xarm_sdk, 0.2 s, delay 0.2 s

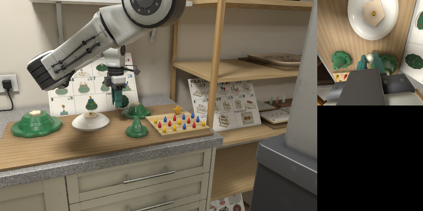R 786 -93 101, 0 0 -100, 100 -7 0, 24. Base. Camera -157 291 450, 80 -50 -34, -52 -85 2
arm.set_servo_cartesian([785.8, -92.6, 100.9, -180.0, 0.2, 85.9])
arm.set_gripper_position(215)
base.move(0.0, 0.0, 0.0)

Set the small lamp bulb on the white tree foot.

arm.set_servo_cartesian([817.1, -0.6, 108.4, -180.2, 0.0, 98.2])
arm.set_gripper_position(195)
base.move(0.2, 0.1, 0.0)
